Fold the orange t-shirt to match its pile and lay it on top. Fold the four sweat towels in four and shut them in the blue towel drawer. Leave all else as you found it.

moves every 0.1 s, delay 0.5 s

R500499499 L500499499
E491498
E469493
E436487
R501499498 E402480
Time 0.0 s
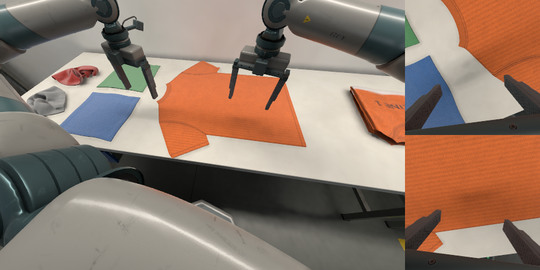C555 R543589349500600500590500457128e611533299 L436591366500600500590500456128e363536325 E526555

E374474
E357470
E354469
E365472
E389477
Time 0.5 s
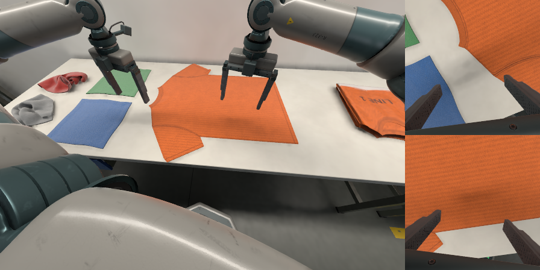C553 R525589354500600500595500470128e600533314 L417592355500600500595500470128e351537304 E517553

E424484
hold
hold
hold
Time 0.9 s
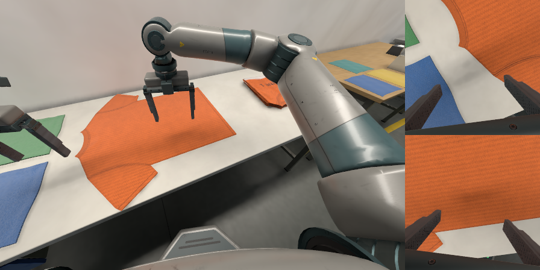C546 R454592346500600500596500527128e538536354 L363594288500600500596500527128e336539209 E484546

hold
hold
hold
hold
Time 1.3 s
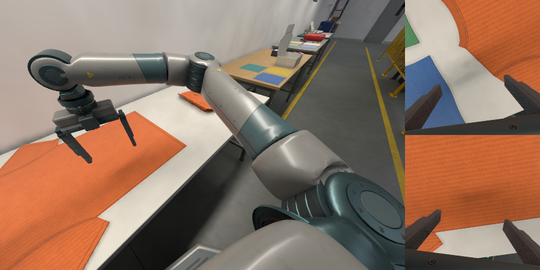C542 R419593325500600500583500556128e496537359 L352595241500600500583500556128e351541157 E466542

E505500
E522500
E549500
E580500
E610500
E636500
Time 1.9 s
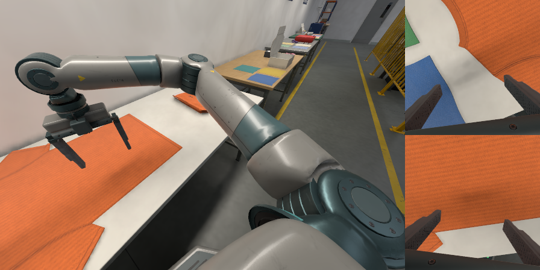C542 R419593324500600500582500557128e495537359 L352595240500600500582500557128e351541156 E465542

E655500
E668500
E672500
E669500
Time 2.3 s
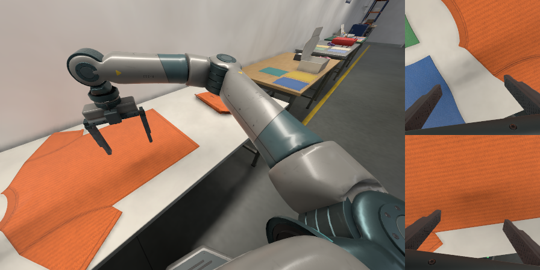C542 R447593342500600500594500533128e530537356 L360595279500600500594500533128e337541198 E481542

E658500
E639500
E615500
E585500
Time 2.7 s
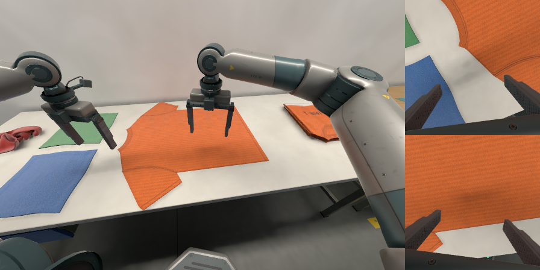C542 R529593351500600500595500467128e602537309 L421595355500600500594500467128e353541306 E519542

E552500
hold
hold
hold
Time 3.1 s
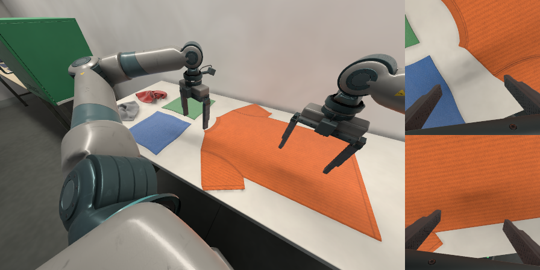C542 R594593311500600500558500419128e630537235 L509595377500600500558500418128e425541377 E555542

hold
hold
hold
R506498492
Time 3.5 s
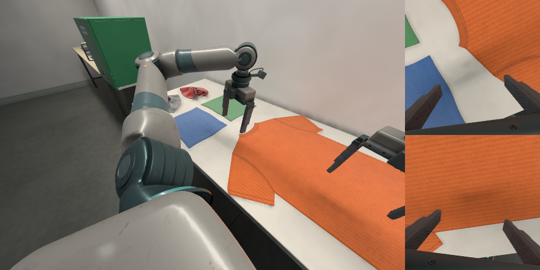C542 R607593293500600500543500410128e628537212 L535595373500600500543500409128e452541388 E565542

R514496484501502499500
R524493473501503498500
R532491464501504498500
R539489457500504498500
R544488452500504498500
R548488449500505497500
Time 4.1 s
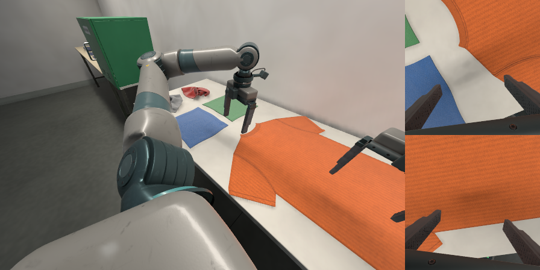C542 R609593291500600500542500409128e629537209 L535595373500600500542500409128e453541388 E565542

R549487447501505497500
R549487446501505497500
R549487446501505497500
R549487446500505497500e500497451
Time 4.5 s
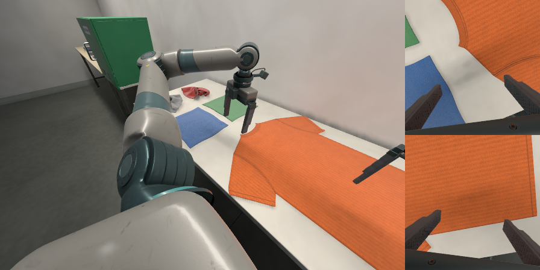C542 R620590280502600501538500408128e632536197 L535595373500600500542500409128e453541388 E565542

R549487447500506497500e498496453
R549487447500506497500
R549488447500506497500
R549488446500505497500
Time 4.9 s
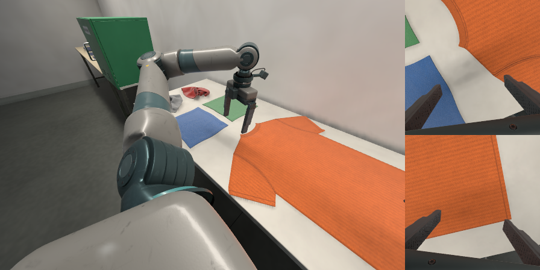C542 R635586264505600502533500406128e634536179 L535595373500600500542500409128e452541388 E565542

R549487446501505497500
R549487446501505496500
R549487446501505496500
R549487446500505496500
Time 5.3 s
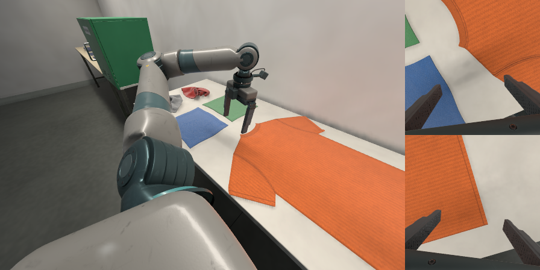C542 R651583248508600502527499404128e633535165 L535596373500600500542500409128e452541388 E565542

R549487447500506497500
R549488447500506497500
R549488447501506497500
R549488446501505496500e495495485
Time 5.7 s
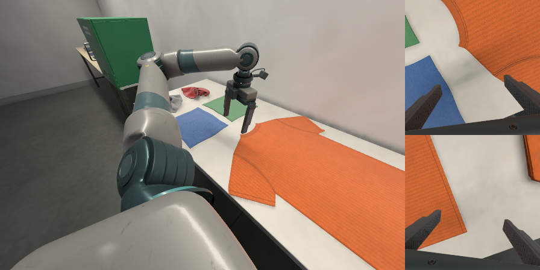C542 R666579232511599502522500403128e631536153 L535596373500600500542500409128e452541388 E565542

R549487446501505496500
R549487446500505496500
R548487447500505496500
R546488450500505496500
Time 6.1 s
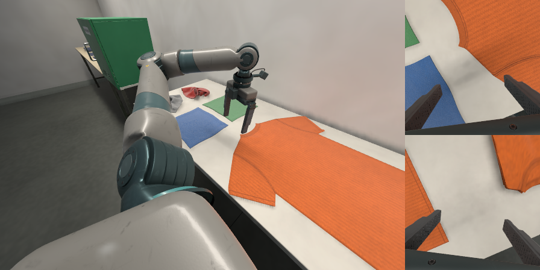C542 R682576216514599502516500401128e629536146 L535596373500600500542500409128e452541388 E565542

R542489454500505497500
R535490461500504497500
R528492469500503497500 L499499499
R518494480
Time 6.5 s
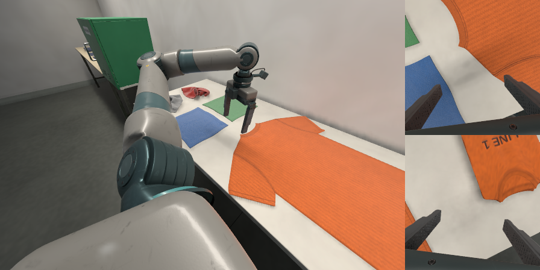C542 R697572199517599502511500401128e628534142 L535595373500600500542500409128e452541388 E565542

hold
R503498496499501499500
hold
hold
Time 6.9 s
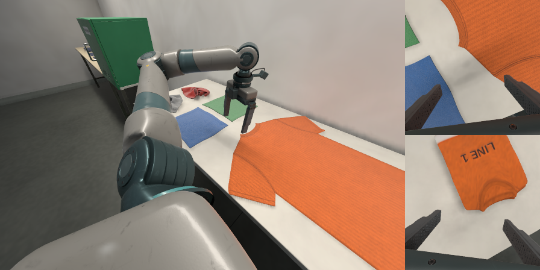C542 R709569186519598502507501400128e628532143 L535595373500600500542500409128e452541388 E565542

hold
hold
hold
R498499499
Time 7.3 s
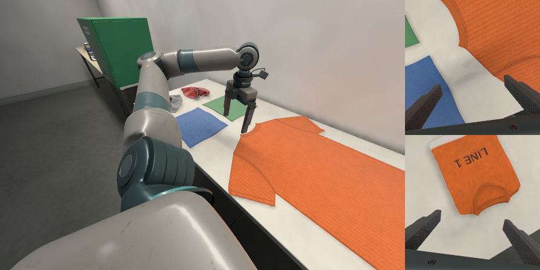C542 R712568184521598501506500400128e628532144 L535595373500600500542500409128e452541388 E565542

hold
R498498499
hold
hold
R499499499
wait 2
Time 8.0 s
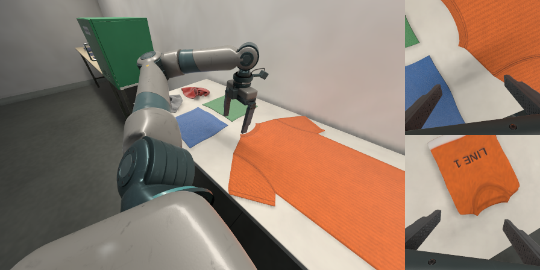C542 R712568184521598501505500400128e628532144 L535595373500600500542500409128e452541388 E565542

E493500
E474501
E444502
E411504
E381505
E358506
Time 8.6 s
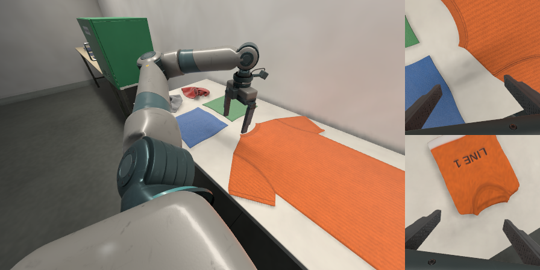C542 R712568185521598501506500400128e628532144 L534595374500600500543500410128e452541388 E565542

E345506
E342506
E350506
E367505
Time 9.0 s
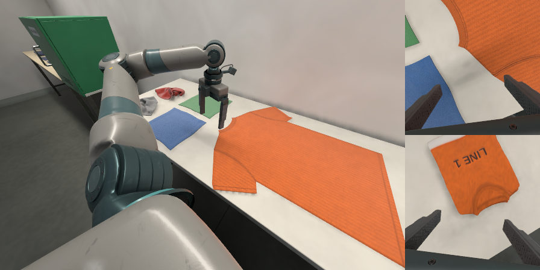C543 R715568250520598507535500406128e648531186 L490595377500600500568500426128e407541367 E548543

E394504
E428503
hold
hold
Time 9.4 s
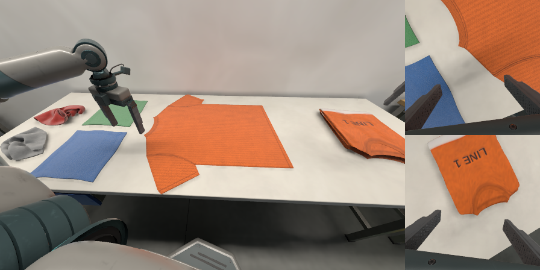C544 R660567376511598517584500446128e644531285 L403594342500600500598500482128e343540283 E510544

hold
hold
hold
hold
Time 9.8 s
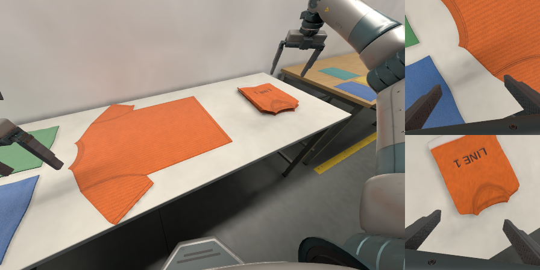C545 R595567424504598520598500481128e613530334 L368594299500600500598500519128e334540222 E489545

hold
B500497504
B502488517
B504476535
B507465552
B509459561
B509456565
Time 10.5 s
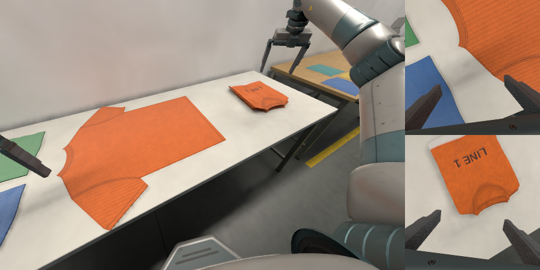C545 R591567426504598520599500483128e611530336 L367594296500600500598500521128e334540219 E488545

B508458562
B507465553
B505475538
B502488519
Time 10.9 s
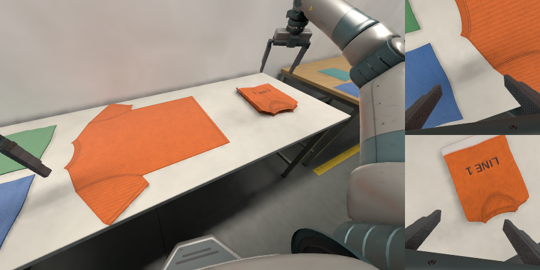C545 R591567427504598521599500483128e611531340 L367594297500600500598500521128e337540217 E488545

hold
hold
hold
hold
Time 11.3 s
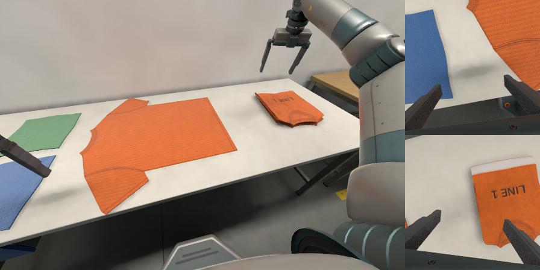C545 R591567426504598520599500483128e610530337 L367594296500600500598500521128e334540217 E488545

hold
hold
hold
hold
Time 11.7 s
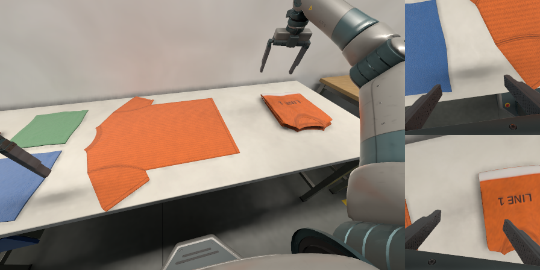C545 R591566426504598521599500483128e612530336 L367594296500600500598500521128e334540219 E488545

E505502
E522512
E542524
E552530
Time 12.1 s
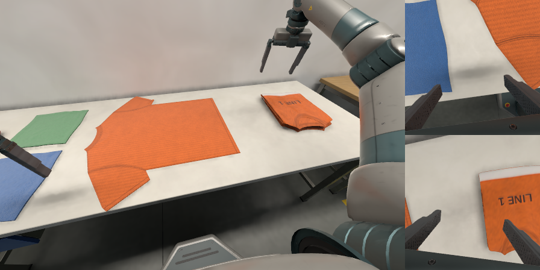C545 R591567426504598520599500483128e611530336 L367594296500600500598500521128e334540219 E488545

E541524
hold
hold
hold
hold
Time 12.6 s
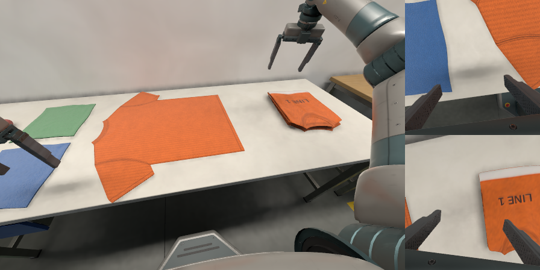C548 R610566417506598520596500473128e621529325 L374593309500600500599500511128e334539236 E493548

hold
hold
R492500490500499500497 L506499497500500500497
R483500481499498500490 L513499496500500500490
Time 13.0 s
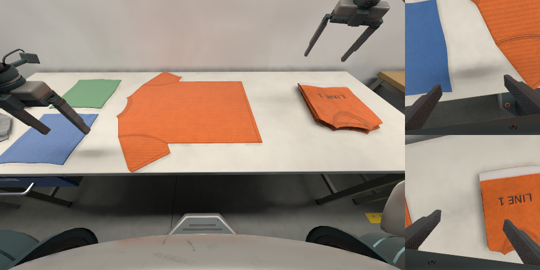C552 R630564404508598519593500463128e631528312 L384592324500600500600500500128e335537255 E500552

R472501470498497500500 L522500493
R464502462497496501492 L529500492500500500492
R456506454497494501500 L534502491
R451509450496493502492 L537503490500500500492
R448513448496493502500 L538505489
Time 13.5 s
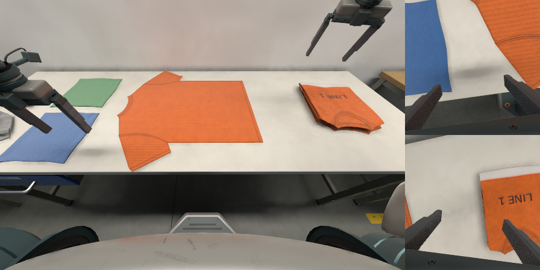C552 R628565402508598519593500463118e633529310 L385592324500600500600500500118e336537255 E500552

R449515448495493502493 L539506490500501499491e509482520
R450518449495493502500 L538508490e510483521
R451520451495493502492 L537509491500501499492
R453523453495493502500 L536510491
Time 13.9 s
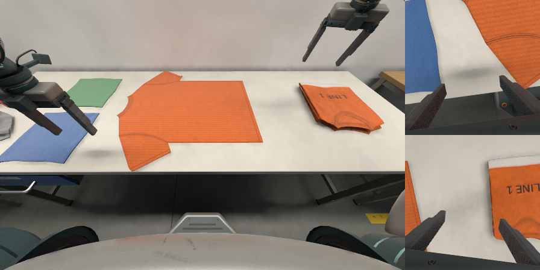C552 R616566390507598517595499468102e639531304 L394592321499600500600501500102e337534260 E500552

R454526455495493502492 L535511492500500500492
R455528458495493502500e500508502 L533512493
R456529460495493501492e499506503 L532513493500500499492
R458531462495493501500e497508506 L531513494
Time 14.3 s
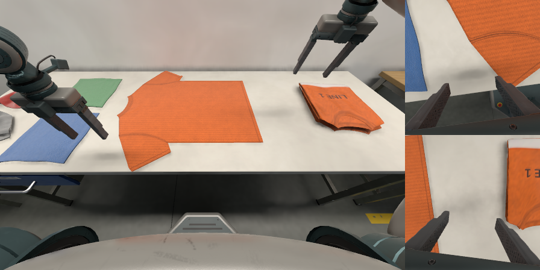C552 R600571375505599514597499476087e643534300 L406595319500600500600500500085e340529266 E500552

R459533463495493501492 L531514494500500499492
R461534465495493502500 L530514495
R463535467495493502493 L529515495500501500492
R464536469495493502500 L528516496
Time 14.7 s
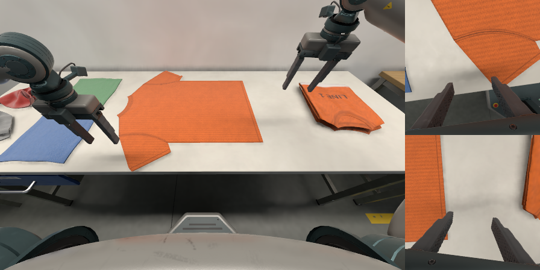C552 R586579362503599510599499483071e644536300 L417599317499600500600501500069e344524274 E500552

R465536471496493502494 L527517495501501499497e520494529
R467537473496494501500 L525518496
R469538475497495501500 L524520496
R472541479 L522521497
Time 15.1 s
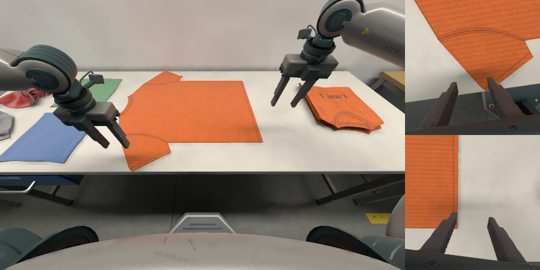C552 R574590351502600505600499490056e643540302 L426603315499600500600501500053e349521284 E500552

R475542482e491520512 L519523498
R480539487499499501500e492517510 L516521499
R485532490e493514508 L512518499
R491521493e495511506 L508511499500500500500
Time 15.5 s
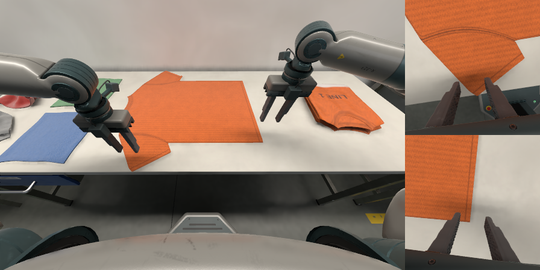C552 R563604342501600501600499498050e639545307 L435610314500600500600500499050e355520293 E500552

R495511496
hold
hold
hold
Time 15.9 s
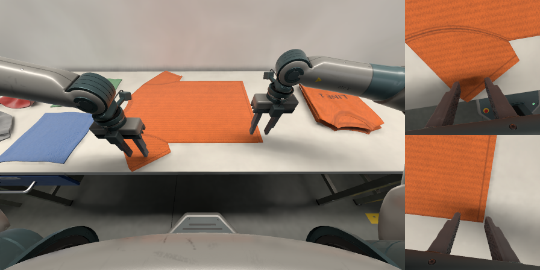C552 R557614338500600500600500499050e637550310 L440616314500600500600500499050e360521300 E500552

hold
hold
hold
hold
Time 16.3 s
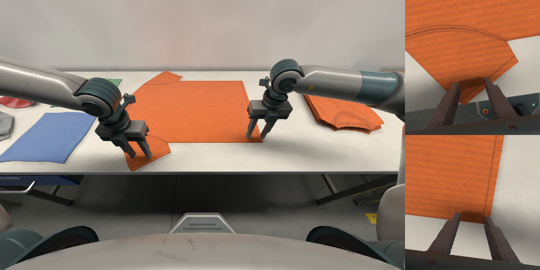C552 R556618338500600500600500499050e636552311 L441618314500600500600500499050e362522302 E500552

L499499499
hold
hold
L500499499
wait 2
R500503499 L500503499
R500507499 L500507499
R500511499 L500511499
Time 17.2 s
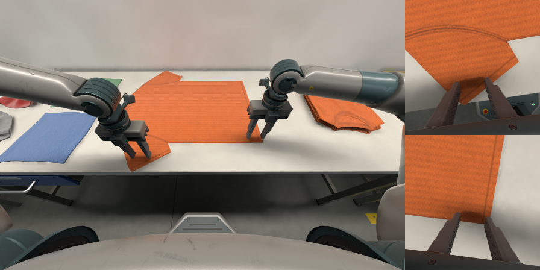C552 R556618338500600500600500499050e636552310 L440617314500600500600500499050e361522302 E500552

R500513499 L500513499
R500513498 L500513499
R500513498 L500513499
R500509498
R500505499500500500497 L500505499
L500503499500500500497
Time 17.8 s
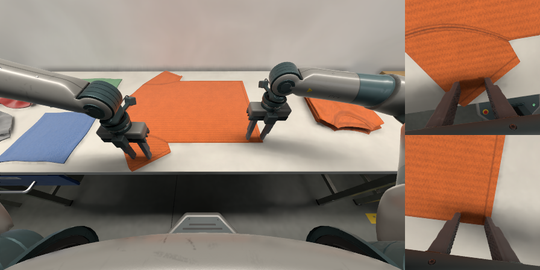C552 R556620338500600500600500499050e636554310 L440620314500600500600500499050e362524303 E500552

hold
hold
hold
hold
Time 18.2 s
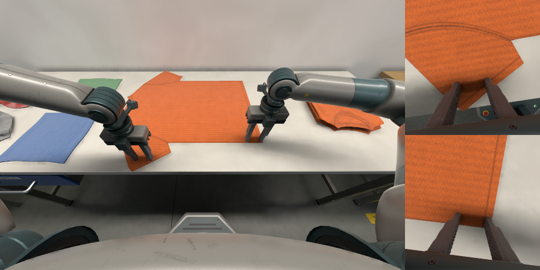C552 R556623338500600500600500499047e636556311 L440623314500600500600500499050e362526304 E500552

hold
R500503499500500500490 L500502499500500500490
R500502499500500500490 L500501499500500500490
R500502499500500500491 L500501499500500500490
hold
R500502499500500501503
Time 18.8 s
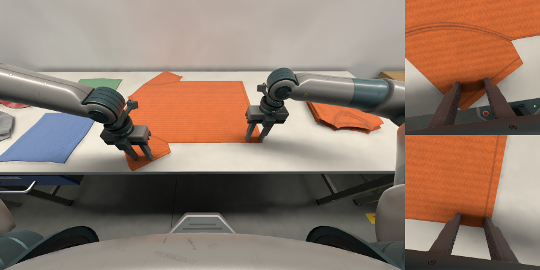C552 R556623338500600500600500499047e636556311 L440623314500600500600500499047e362526304 E500552

R500502499500500501492 L499501499500500500490
L499502499500500500490
hold
R500502499499500500500
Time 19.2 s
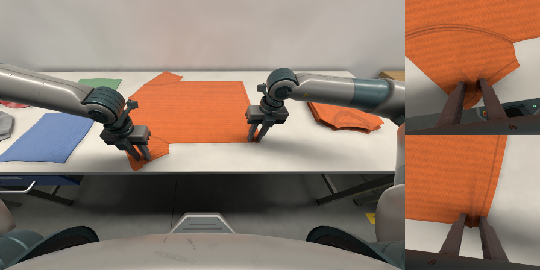C552 R556623338501600501600499499029e636555311 L441623314500600500600500499032e362526304 E500552

hold
R500502499499500500503
L499501499500500500503
R500502499500500500500
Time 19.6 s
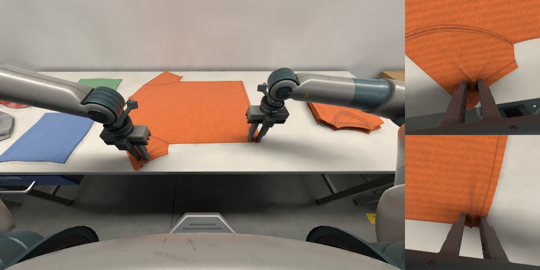C552 R556623338500600501600500499027e636556311 L441623314500600500600500499022e361526304 E500552

R500502499500500500490 L500501499500500500490
R500502499500500500490
hold
hold
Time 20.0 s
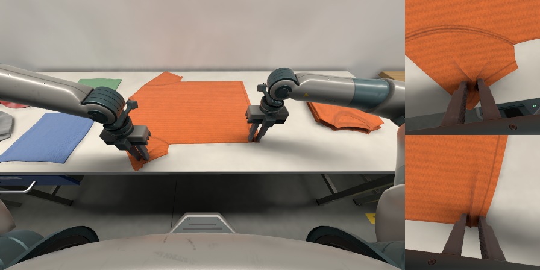C552 R556623338500600500600500499024e636556311 L441623314500600500600500499025e361526304 E500552

R500502498500500500493 L499502499500500501492
L499502499500500501492
L499502499500500501504
hold
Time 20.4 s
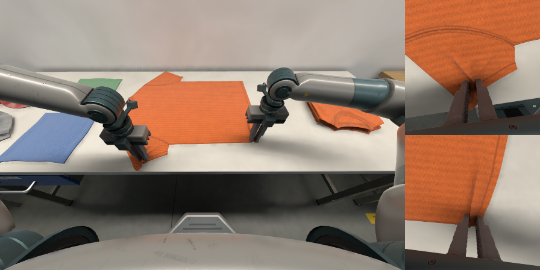C552 R556623338500600500600500499015e636555311 L441623314500600500600500499015e361526304 E500552

L500501499500500500495
hold
hold
hold
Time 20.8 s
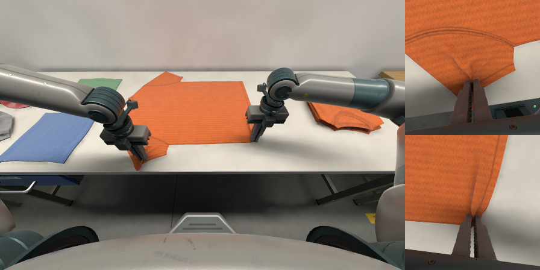C552 R556623338500600501600500499007e636555311 L440623314500600500600500499009e362526304 E500552

hold
hold
hold
hold
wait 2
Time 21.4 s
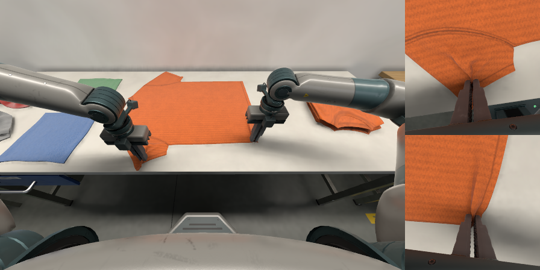C552 R556623338500600501600500499007e636555311 L441623314500600500600500499004e362526304 E500552

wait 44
R500499500 L500496501
R500496501 L500489503
R500491503 L500480507e499485494
R500486504500500500495 L500472510
R500482506 L501466514
R500481508 L501463518
R500481510 L501463522
R500481512 L501464525
R500482514 L502465528
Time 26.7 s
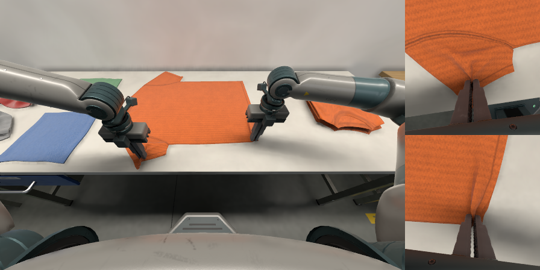C552 R556621338500600500600500499004e636554311 L440618316500600500600500499004e362523302 E500552

R500483515 L502467531
R500484516 L502469533e511486504
R500485517 L502472535e512487506
R499486518 L502475537e513489508
